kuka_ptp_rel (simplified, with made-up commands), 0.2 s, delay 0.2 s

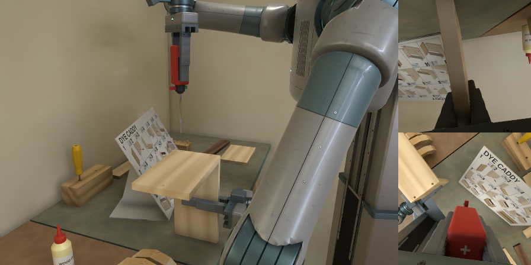R joints 96 26 -76 126 103 -100 72, 439 -67 437, 1 0 -100, 50 -87 0, 42. L joints 31 30 -117 114 -74 -94 106, 405 62 119, 96 -27 0, 27 96 0, 15. Torso joints 867. Base. Camera 318 790 538, 7 -95 -30, -100 -8 0

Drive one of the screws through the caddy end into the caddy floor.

R: PTP_REL {A1 0.21, A2 -5.28, A3 -0.37, A4 -2.91, A5 -0.95, A6 0.21, A7 -2.42}
R: GRIP(31.6)
L: PTP_REL {A1 0.00, A2 -0.04, A3 0.01, A4 0.00, A5 0.02, A6 -0.01, A7 -0.06}
L: GRIP(0.2)
